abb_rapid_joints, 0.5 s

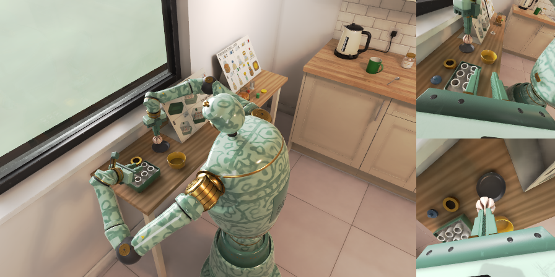R joints 117 17 -111 72 -100 94 -135, 597 -100 943, 1 1 -100, -38 -92 -1, 4. L joints 53 58 -31 108 -83 83 102, 477 180 999, 3 -89 -45, -100 -3 0, 26. Torso joints 246. Base. Camera -282 815 1983, 39 -64 -66, -85 -52 0
T_ROB_R: MoveAbsJ [117.0,16.6,-110.8,71.8,-99.5,94.3,-135.1], vmax, fine, tool0;
T_ROB_R: g_MoveTo 3.8;
T_ROB_L: MoveAbsJ [52.5,57.9,-31.3,108.5,-83.2,82.9,102.2], vmax, fine, tool0;
T_ROB_L: g_MoveTo 25.7;
Set_torso [246.2];
Set_base [0.0,0.0,0.0];

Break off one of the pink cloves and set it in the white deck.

T_ROB_R: MoveAbsJ [122.0,7.0,-106.8,71.5,-97.2,99.7,-127.5], vmax, fine, tool0;
T_ROB_R: g_MoveTo 0.2;
T_ROB_L: MoveAbsJ [52.0,39.0,-33.5,93.6,-80.8,75.8,94.6], vmax, fine, tool0;
